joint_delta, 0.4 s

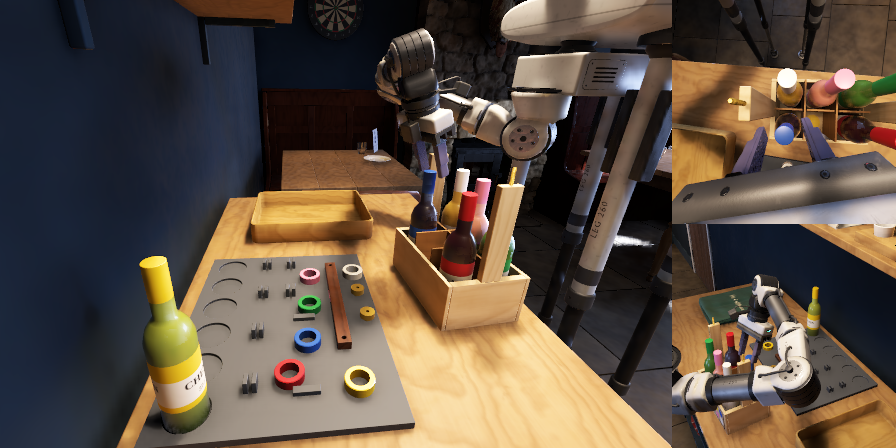R joints 48 105 -72 123 133 -106 -113, 518 87 256, -36 -10 -93, -27 96 0, 48. Torso joints 683. Base. Camera 845 728 427, -17 -90 -40, -98 18 2

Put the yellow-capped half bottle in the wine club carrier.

R518517519492517509542504
